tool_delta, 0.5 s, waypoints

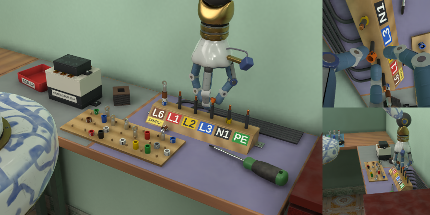R 112 444 847, 0 100 0, -97 0 -23, 25, tips 0 -21 147, 18 10 146, -18 10 146. Base. Camera 1243, 0 48 88, 100 -1 0

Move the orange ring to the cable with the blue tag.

R501493496500500500498t500503499i499499500m501500500 B500500500
